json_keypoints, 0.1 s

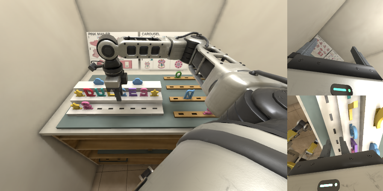R 420 -158 129, 1 0 -100, 79 -61 1, 28. L 458 83 763, 83 -54 -14, -38 -74 56, 110. Base. Head -38 44. Camera 105 -51 434, 57 -44 -69, -62 -79 0
{"right": {"points": [418.9, -158.4, 248.7, 401.4, -143.3, 128.5, 439.1, -172.7, 128.9]}, "left": {"points": [357.8, 147.4, 780.3, 433.1, 35.3, 799.8, 482.3, 130.9, 726.8]}, "base": [0.0, 0.0, 0.000], "head": [-0.664, 0.768]}

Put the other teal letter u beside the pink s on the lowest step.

{"right": {"points": [378.5, -209.4, 244.7, 360.0, -194.7, 124.6, 397.8, -224.0, 124.7]}, "left": {"points": [357.8, 147.8, 780.2, 433.2, 35.7, 799.7, 482.3, 131.4, 726.6]}}
